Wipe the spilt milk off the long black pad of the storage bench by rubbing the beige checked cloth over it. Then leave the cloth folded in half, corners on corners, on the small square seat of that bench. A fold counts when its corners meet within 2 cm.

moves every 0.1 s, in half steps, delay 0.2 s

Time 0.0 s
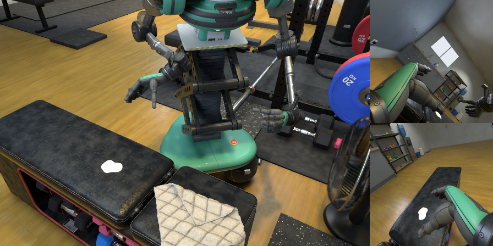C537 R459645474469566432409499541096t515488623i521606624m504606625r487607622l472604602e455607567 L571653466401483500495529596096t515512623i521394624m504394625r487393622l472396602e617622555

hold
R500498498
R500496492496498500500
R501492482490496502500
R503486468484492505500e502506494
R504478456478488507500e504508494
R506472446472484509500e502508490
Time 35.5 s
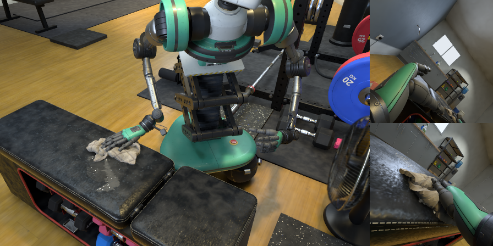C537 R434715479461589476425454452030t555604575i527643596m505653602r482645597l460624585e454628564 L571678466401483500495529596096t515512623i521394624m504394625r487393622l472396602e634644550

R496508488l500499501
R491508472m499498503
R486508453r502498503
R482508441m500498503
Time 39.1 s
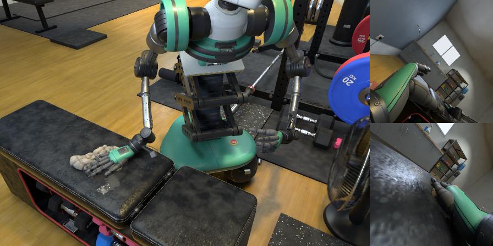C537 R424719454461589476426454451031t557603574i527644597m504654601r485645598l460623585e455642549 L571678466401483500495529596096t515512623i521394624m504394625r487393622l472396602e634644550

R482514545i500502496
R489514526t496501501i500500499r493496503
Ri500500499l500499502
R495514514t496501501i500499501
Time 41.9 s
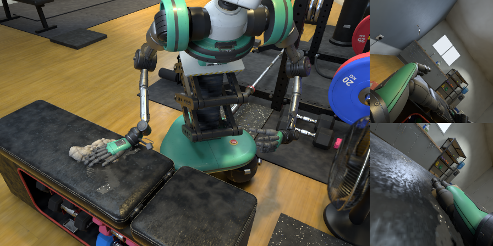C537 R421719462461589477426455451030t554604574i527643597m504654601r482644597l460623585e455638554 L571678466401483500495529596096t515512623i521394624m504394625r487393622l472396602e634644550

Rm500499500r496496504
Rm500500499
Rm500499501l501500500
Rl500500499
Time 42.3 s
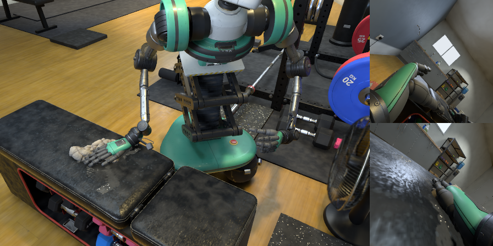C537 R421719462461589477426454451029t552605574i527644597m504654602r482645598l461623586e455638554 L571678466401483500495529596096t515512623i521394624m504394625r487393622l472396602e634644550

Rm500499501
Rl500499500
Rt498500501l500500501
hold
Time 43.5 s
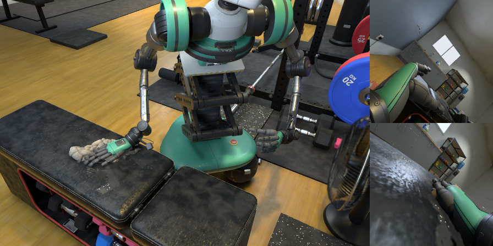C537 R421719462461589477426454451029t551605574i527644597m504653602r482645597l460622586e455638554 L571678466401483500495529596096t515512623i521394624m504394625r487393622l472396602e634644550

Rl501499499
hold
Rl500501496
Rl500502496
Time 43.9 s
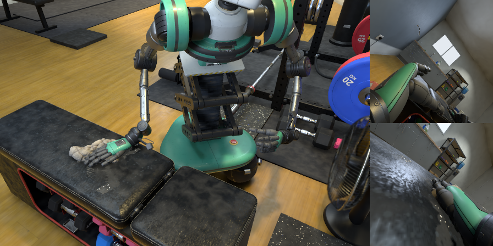C537 R421719462461589477426454451028t552605574i527643597m504653602r482645597l460622585e455638554 L571678466401483500495529596096t515512623i521394624m504394625r487393622l472396602e634644550

hold
Ri500501500l500502498
Rl500502498
Rl500501499
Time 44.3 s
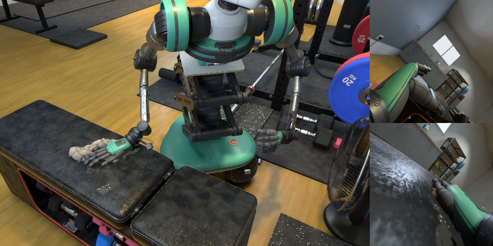C537 R421719462461589476426454451029t551605574i527643597m504653602r482645597l460624582e455638554 L571678466401483500495529596096t515512623i521394624m504394625r487393622l472396602e634644550

Rt499501500r496496505l500500501
Ri500500499
Rt499500500l501499503
Rt498500500i500499500r496496505l501497505
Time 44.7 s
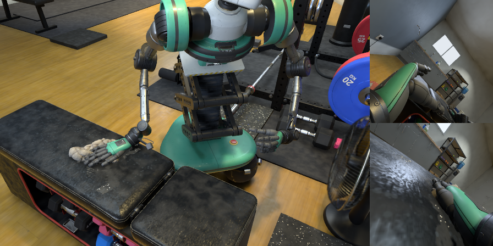C537 R421719462461589476426454451029t553605574i527644596m504653602r482645597l459625581e455638554 L571678466401483500495529596096t515512623i521394624m504394625r487393622l472396602e634644550

Ri500499501
Rr496495505l501497504
hold
Rr496496504
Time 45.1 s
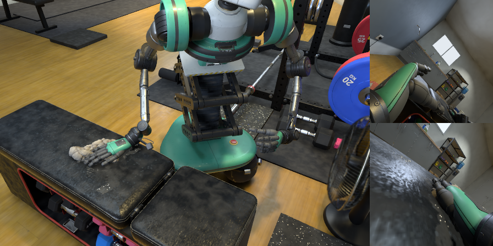C537 R421719462461589476426454451029t552605574i527643596m504653602r482645597l460623585e455638554 L571678466401483500495529596096t515512623i521394624m504394625r487393622l472396602e634644550

Ri500500501r496496504
hold
Rr496496503
Rt499500501i500499500r496496503
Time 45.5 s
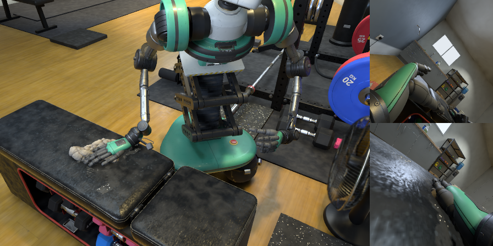C537 R421719462460588476426453451029t552605574i527644597m504653602r482645598l460622586e455638554 L571678466401483500495529596096t515512623i521394624m504394625r487393622l472396602e634644550

Ri500499500r496496502l501499501
Ri500500499
Rt498501500r496498499l501499500
hold
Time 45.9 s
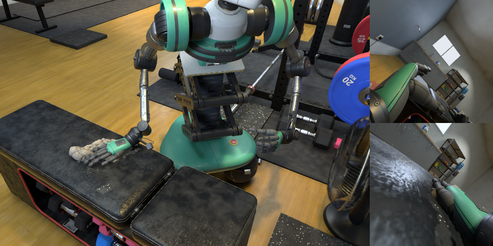C537 R421719462460589476426454451029t552605574i527643597m504653602r482645598l460622586e455638554 L571678466401483500495529596096t515512623i521394624m504394625r487393622l472396602e634644550

hold
Rt498500501i499500501
Rt498500501l501499502
Rr498499502
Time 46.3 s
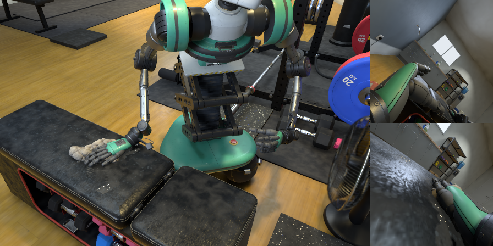C537 R421719462461589476425455451029t553605574i527644596m504653602r481645595l460623585e455638554 L571678466401483500495529596096t515512623i521394624m504394625r487393622l472396602e634644550

Ri500499501r498499503
Rr498498504
Ri500499501m500500501r498496505
Rr499496505
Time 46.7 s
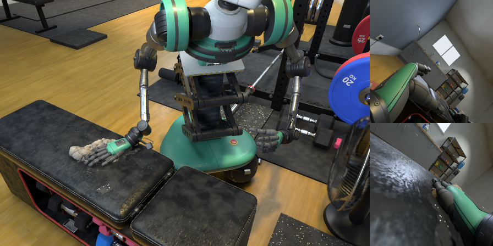C537 R421719462461589476425455451029t553605574i527644597m504653602r481646596l460623585e455638554 L571678466401483500495529596096t515512623i521394624m504394625r487393622l472396602e634644550

hold
Rl500499501
hold
hold
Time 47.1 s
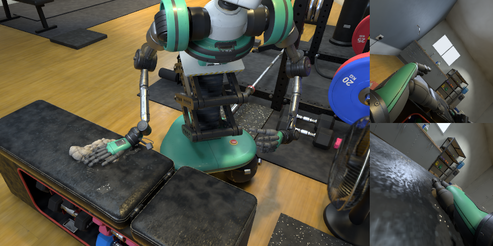C537 R421719462461589476425454452029t553605574i527643597m504654602r482645597l461622586e455638554 L571678466401483500495529596096t515512623i521394624m504394625r487393622l472396602e634644550

Ri500499500l500500501
Rm500499500r499496505
Ri500500499
Rm500499500l500501499
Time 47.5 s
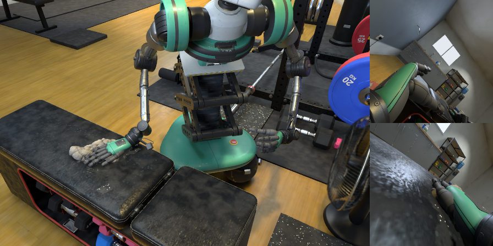C537 R421719462461589476425454452029t553605574i527643598m504654602r482645597l460623586e455638554 L571678466401483500495529596096t515512623i521394624m504394625r487393622l472396602e634644550

Rr499495505l500502498
hold
Ri500500501l500501498
Rm500501500r500495505l500501498
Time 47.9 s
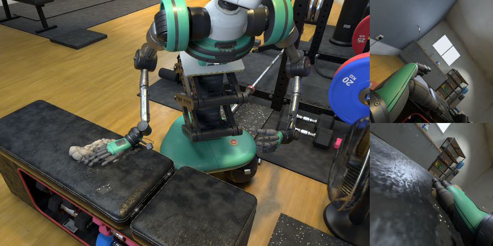C537 R421719462461589477425454452028t553605574i527643596m504653602r482645597l460623585e455638554 L571678466401483500495529596096t515512623i521394624m504394625r487393622l472396602e634644550

hold
Rl500501498
Rm500499501
Rl500501497
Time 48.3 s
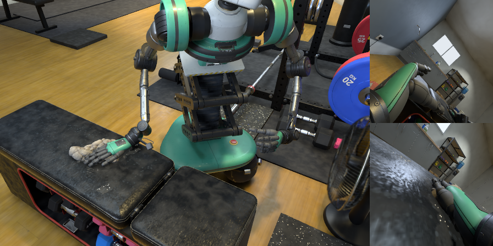C537 R421719462461589476425454452029t553604574i527643597m504654601r482645597l460623586e455638554 L571678466401483500495529596096t515512623i521394624m504394625r487393622l472396602e634644550

Rl500501497
Rl499501496
Rl499502495
Rl499503493
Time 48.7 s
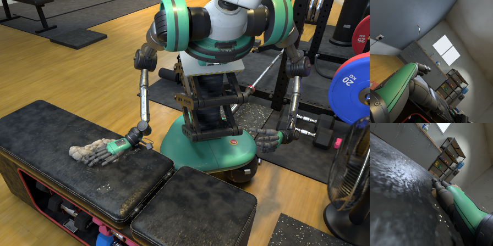C537 R421719462461589476425454452029t553604574i527643597m504653602r482645597l460623585e455638554 L571678466401483500495529596096t515512623i521394624m504394625r487393622l472396602e634644550

Rl500502496
Rl500500498
Rr500495506l501499503
R496514506l501498504
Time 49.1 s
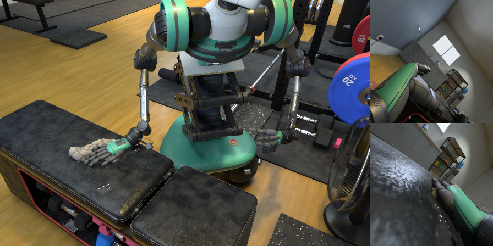C537 R421719462461589476425454452029t553604574i527643597m504653602r482645597l459625580e455638554 L571678466401483500495529596096t515512623i521394624m504394625r487393622l472396602e634644550

R490514492i500501500l501498504
R481514475498500496500l500498504
R472514453l500498504
R468512439500502494500t499500500
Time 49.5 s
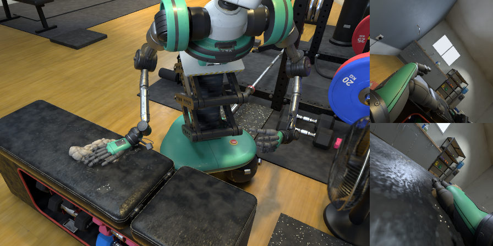C537 R420719461461589476425454452029t552605574i527644597m504653602r482645598l460624583e455639553 L571678466401483500495529596096t515512623i521394624m504394625r487393622l472396602e634644550

R469512431r500497503l502498503
R477512427502500494500r500498502l503498503
R491512424t499501499
R503512424t501500500r501499501l504497504
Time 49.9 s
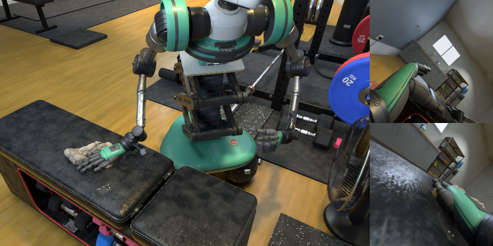C537 R414719448461588474424453455029t551605574i527644597m504653602r481643600l458624584e454644544 L571678466401483500495529596096t515512623i521394624m504394625r487393622l472396602e634644550

R513512423t501500500r501499500
R517510423t500501500r502499500l505497504
R519510425t499500500r502500500l506496505
R521510427t500499500
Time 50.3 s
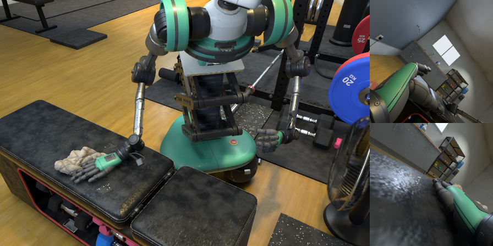C537 R416719434461588474423453456028t552605574i527644597m504653602r482643599l458624583e455649532 L571678466401483500495529596096t515512623i521394624m504394625r487393622l472396602e634644550

R534510439l506495506
R548510454t502499500l507495506
R553512486t504500500r501500500
R551512518l507494506
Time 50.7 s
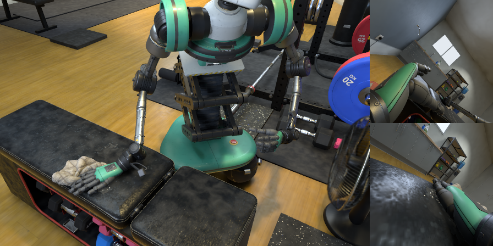C537 R420720423461589475423454455029t551605574i527644597m504653602r483644598l458624583e458653523 L571678466401483500495529596096t515512623i521394624m504394625r487393622l472396602e634644550

R538514539t502500500r500500501l505494506
R522514543t501500500
R511514534m499499500r497497504l502496505
Rr496496505
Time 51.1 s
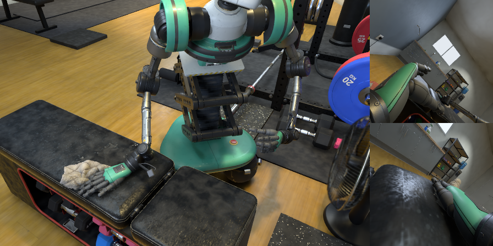C537 R428720426463589475424455453029t555604574i527644597m505654602r485648594l463622586e460653528 L571678466401483500495529596096t515512623i521394624m504394625r487393622l472396602e634644550

Rt501499500r495496505l499497504
Rr495494506l498497503
Rt500500501i500499500m500499501r495494507l497497503
R502514510r495492508l497497502
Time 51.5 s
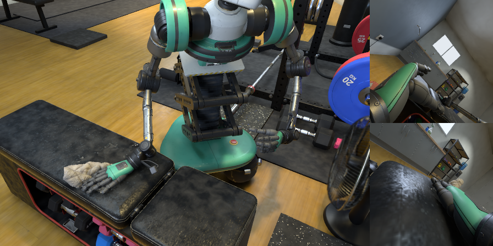C537 R429720428462589476425455452030t556604574i527644597m504653601r485648593l464622587e460652529 L571678466401483500495529596096t515512623i521394624m504394625r487393622l472396602e634644550

Rm500499502l496498502
Rr495492508
Rl497498502
Rm500500501r495492508l497498502
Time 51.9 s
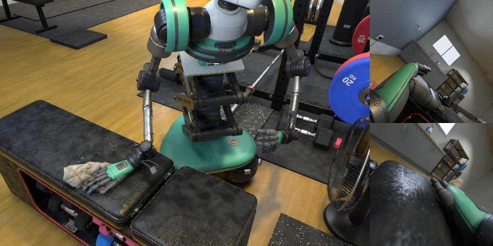C537 R429720428462589476425455452029t556604575i527643597m504653602r483646595l462622586e460652529 L571678466401483500495529596096t515512623i521394624m504394625r487393622l472396602e634644550

Rl497498501
Ri499500500r496492509
Rl498499501
Ri499501500m500498503r496492509
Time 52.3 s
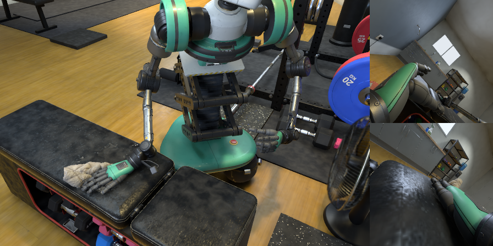C537 R429720428462589475425454452030t556604575i527643597m504655601r482646596l460622586e460652529 L571678466401483500495529596096t515512623i521394624m504394625r487393622l472396602e634644550

Rm500497503l500500501
hold
Ri500499501r496491509l501500500
Rm500498502l501502498
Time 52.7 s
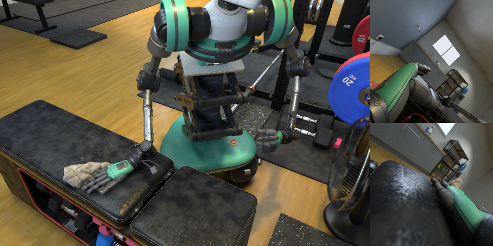C537 R429719428461589475425454452030t556604575i526644596m504654602r483645597l458622587e460652529 L571678466401483500495529596096t515512623i521394624m504394625r487393622l472396602e634644550

Ri501499500m500498501l501501498
Rm500498501l501502497
R502516508m500498500l501501497
Rr495493507l501500498
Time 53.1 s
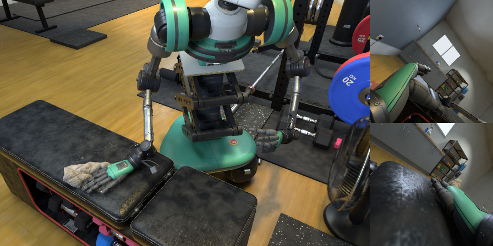C537 R428719428461589475425454452029t556604575i527643597m504653603r483645598l459622586e460652529 L571678466401483500495529596096t515512623i521394624m504394625r487393622l472396602e634644550

Ri500501500m500499498l501500499
Rr495492508l501499501
Rl501499502
Rr495491509l501498503
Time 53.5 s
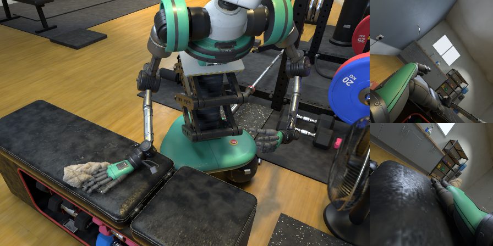C537 R429720428461589475425454452029t556604575i527644596m504652602r482646596l460623584e460652529 L571678466401483500495529596096t515512623i521394624m504394625r487393622l472396602e634644550

hold
Rm500500501l501499502
Ri499499500l501500501
Rm500500502r495490509
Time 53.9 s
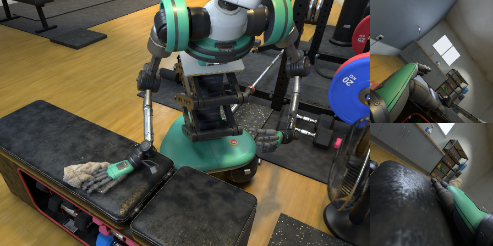C537 R429720428461589475425454452030t556604575i527644597m504652601r482646597l460622586e460652529 L571678466401483500495529596096t515512623i521394624m504394625r487393622l472396602e634644550

Rm500499502l501501500
Rm500499502
Rm500499502r495490510
hold
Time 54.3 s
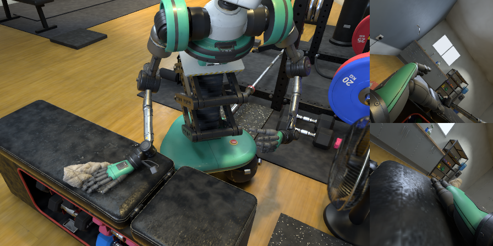C537 R429720428462589475425454452029t556604575i526643597m504653602r482645597l460623585e460652529 L571678466401483500495529596096t515512623i521394624m504394625r487393622l472396602e634644550

Rr496490510l501500500
Rl500500499
Ri501500500
Rl500500499
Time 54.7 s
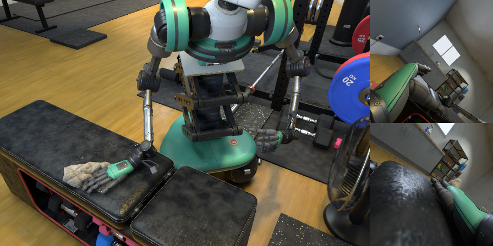C537 R429720428461589475425454452030t556604575i526643597m504654602r482645597l461623586e460652529 L571678466401483500495529596096t515512623i521394624m504394625r487393622l472396602e634644550

Rr496490510l500500499
Rl500500499
Rl500500498
Rl500500498
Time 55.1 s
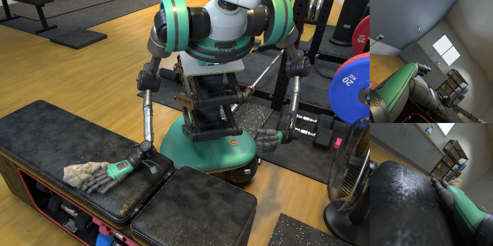C537 R429719428461589475425454452030t556604575i527643597m504653602r482645597l460622587e460652529 L571678466401483500495529596096t515512623i521394624m504394625r487393622l472396602e634644550

Rl500500497
Rl500501496
Rl500503493
hold
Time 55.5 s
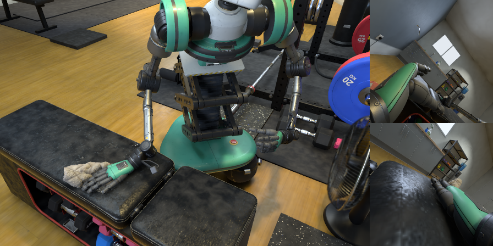C537 R429719428461589475425454452030t556604575i527643597m504653602r482645597l460622586e460652529 L571678466401483500495529596096t515512623i521394624m504394625r487393622l472396602e634644550

Rl500503495
hold
Rl500501499
Rl500500502
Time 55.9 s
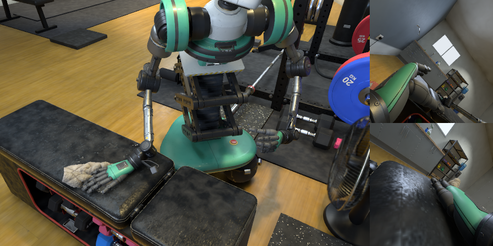C537 R429719428461589475425454452030t556604575i527643597m504653602r482645597l460625580e460652529 L571678466401483500495529596096t515512623i521394624m504394625r487393622l472396602e634644550

Rl500498505
hold
Rl500498504
Rl501498504
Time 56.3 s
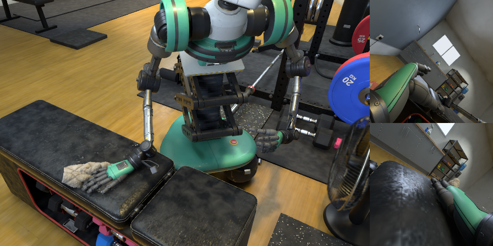C537 R429719428461589475425454452030t556604575i527643597m504653602r482645597l460625582e460652529 L571678466401483500495529596096t515512623i521394624m504394625r487393622l472396602e634644550

hold
Rm500499501l501498503
hold
Rl500499500
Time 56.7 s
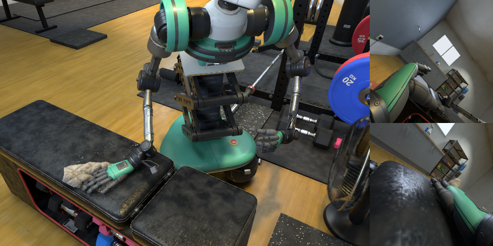C537 R429719428461589475425454452030t556604575i527643597m504653602r482645597l460623585e460652529 L571678466401483500495529596096t515512623i521394624m504394625r487393622l472396602e634644550

hold
Rl501499501
hold
Rl501500501
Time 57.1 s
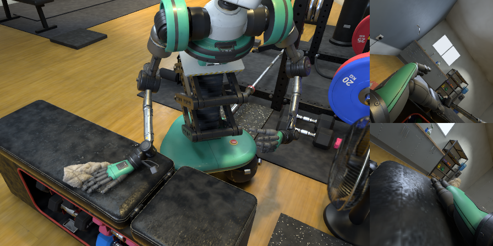C537 R429719428461589475425454452029t556604575i527643597m504653602r482645597l460622585e460652529 L571678466401483500495529596096t515512623i521394624m504394625r487393622l472396602e634644550

hold
hold
hold
Rl501500500
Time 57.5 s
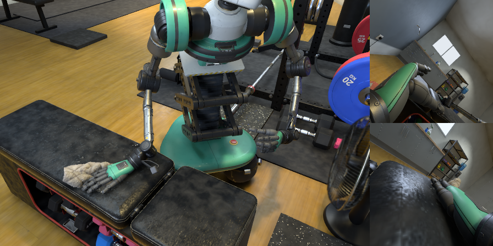C537 R429719428461589475425454452029t556604575i527643597m504653602r482645597l460623586e460652529 L571678466401483500495529596096t515512623i521394624m504394625r487393622l472396602e634644550

Rl501500499
hold
Rr497490510
Rm500499500
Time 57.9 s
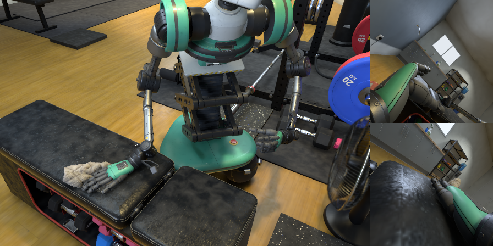C537 R429719428461589475425454452029t556604575i527643597m504653602r482645597l460623585e460652529 L571678466401483500495529596096t515512623i521394624m504394625r487393622l472396602e634644550

hold
hold
Ri499501500l500500501
Rm500500501
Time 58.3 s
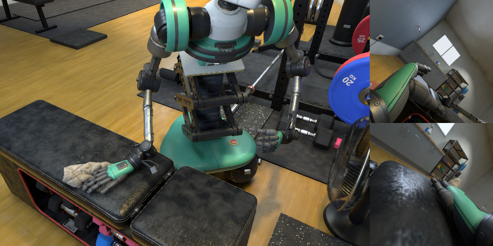C537 R429720428461589475425454452029t556604575i527643597m504652602r482645597l460623585e460652529 L571678466401483500495529596096t515512623i521394624m504394625r487393622l472396602e634644550

Rl500499501
Ri500499501
Rm500500501
hold
